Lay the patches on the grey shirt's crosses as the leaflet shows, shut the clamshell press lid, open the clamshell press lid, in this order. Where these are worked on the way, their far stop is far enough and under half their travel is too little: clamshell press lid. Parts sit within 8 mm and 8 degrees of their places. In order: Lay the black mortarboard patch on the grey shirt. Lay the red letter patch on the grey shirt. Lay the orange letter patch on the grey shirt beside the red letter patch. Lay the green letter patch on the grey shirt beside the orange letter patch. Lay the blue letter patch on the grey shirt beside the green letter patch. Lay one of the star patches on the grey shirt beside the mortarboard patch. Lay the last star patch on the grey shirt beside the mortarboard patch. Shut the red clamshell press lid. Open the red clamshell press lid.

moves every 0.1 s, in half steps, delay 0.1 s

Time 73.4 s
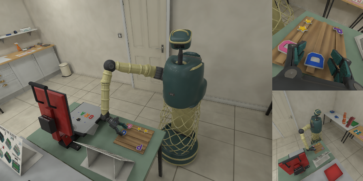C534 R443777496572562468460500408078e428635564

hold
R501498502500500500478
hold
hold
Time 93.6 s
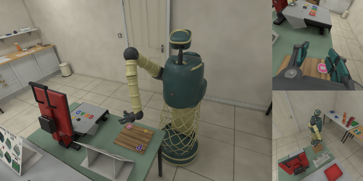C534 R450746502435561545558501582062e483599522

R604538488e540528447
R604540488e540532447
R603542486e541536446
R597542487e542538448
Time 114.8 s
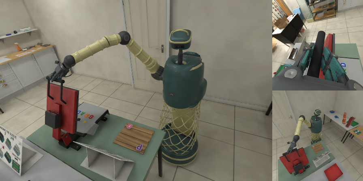C534 R319630515419559503541553574030e466581577

R460484413491498504500
R466488421492498506500
R475492439493498503500
R481494449495498502500
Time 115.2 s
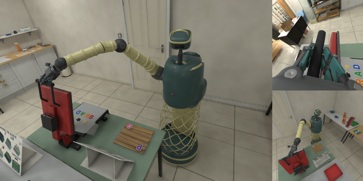C534 R309627497417556499539558571030e457593564

R488494464495498502500
R494496472
R497496479
R500496480498498501524
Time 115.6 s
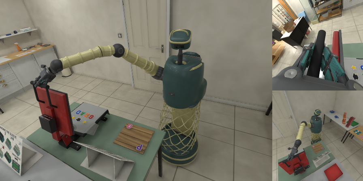C534 R305626490417555498538561570030e453600558

R502496484
hold
hold
hold
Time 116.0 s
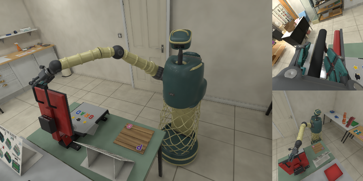C534 R304626487417555497538561570054e452602556

hold
hold
hold
hold
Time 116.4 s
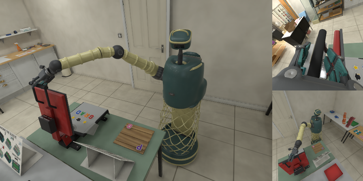C534 R304626487417555497538561570054e452602557

hold
hold
R502498499
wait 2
R511480515
R518460531
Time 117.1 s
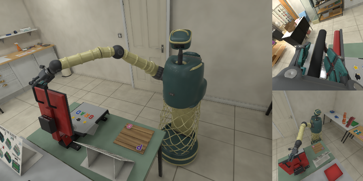C534 R305625487417555497538561570054e452602557

R527442545e520460544
R529436550e523456551
R532442560500500500500e531450558
R531452569500500500540e536448565
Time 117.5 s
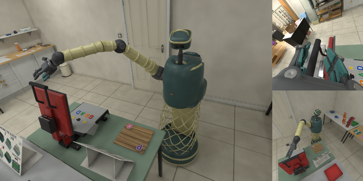C534 R310613498416555496537562569054e457593565

R533464573500500500540e534452566
R529476568500502500540
R521488552499502498538
R514492535501500497500
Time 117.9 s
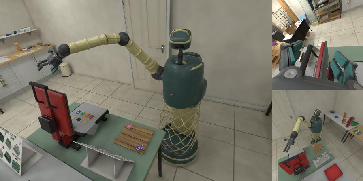C534 R316606513416554496537562569100e465582579

R508496518
hold
hold
hold
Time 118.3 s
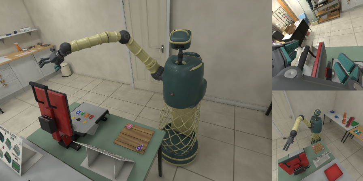C534 R318606516417555496537562569112e467579584

hold
hold
hold
hold
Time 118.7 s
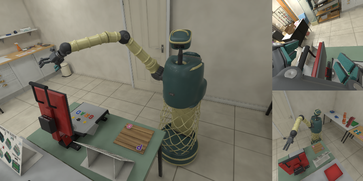C534 R318606516417555496538561569112e467579584

hold
hold
hold
hold
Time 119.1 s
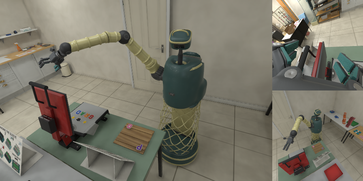C534 R318606516417555496538561569112e467579584

done
